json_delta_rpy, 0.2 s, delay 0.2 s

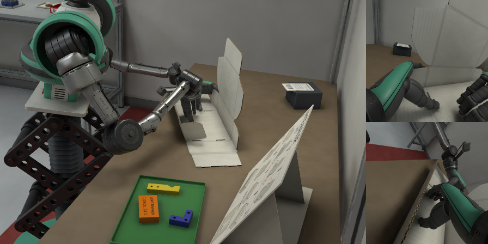R 418 49 17, 19 3 -98, -11 99 1, 63, tips 13 10 124, 20 88 124, 4 89 125, -12 90 121, -28 92 108. L 516 156 31, 27 -81 -53, -94 -10 -33, 89, tips 16 5 124, 21 -99 125, 4 -99 125, -12 -99 121, -28 -100 105. Base. Camera 294 -1463 748, 6 90 -44, 100 -5 4

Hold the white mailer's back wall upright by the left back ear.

{"right": {"grip": 0.72}, "left": {"position": {"x": 0.0, "y": -0.2, "z": -4.2}, "thumb": {"thumb_x": -1.7, "thumb_y": 0.7, "thumb_z": 0.3}}}
